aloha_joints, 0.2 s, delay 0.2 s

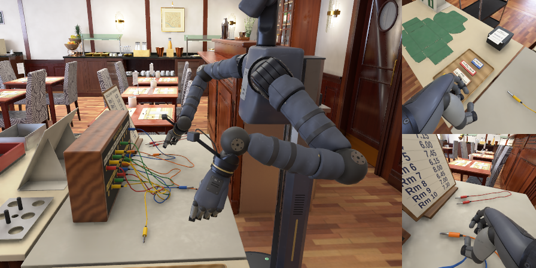R joints 74 54 -128 104 -160 75 6, 487 -392 54, 51 5 -86, 5 -100 -2, 11, tips 18 28 106, 17 66 108, 6 44 74, -10 40 66, -22 39 59. L joints -43 36 46 133 50 -83 81, 302 445 188, 26 -50 -82, -31 -85 42, 11, tips 18 -29 107, 18 -66 107, 6 -43 74, -10 -41 66, -21 -39 60. Torso joints 789. Camera 294 1161 635, -1 -95 -31, -100 0 1
[-0.755, 0.633, 0.804, 2.319, 0.865, -1.440, 1.418, 0.11, 0.018, -0.029, 0.107, 0.018, -0.066, 0.107, 0.006, -0.043, 0.074, -0.010, -0.041, 0.066, -0.021, -0.039, 0.060, 1.295, 0.947, -2.236, 1.819, -2.794, 1.308, 0.097, 0.12, 0.018, 0.028, 0.106, 0.017, 0.066, 0.108, 0.006, 0.044, 0.074, -0.010, 0.040, 0.066, -0.022, 0.039, 0.059, 0.789]

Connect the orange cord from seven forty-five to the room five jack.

[-0.756, 0.633, 0.804, 2.319, 0.865, -1.440, 1.418, 0.12, 0.018, -0.029, 0.107, 0.018, -0.065, 0.107, 0.006, -0.043, 0.074, -0.010, -0.041, 0.066, -0.021, -0.039, 0.060, 1.257, 0.909, -2.237, 1.763, -2.806, 1.309, 0.113, 0.12, 0.017, 0.029, 0.106, 0.017, 0.065, 0.108, 0.006, 0.044, 0.074, -0.010, 0.040, 0.066, -0.022, 0.039, 0.059, 0.789]
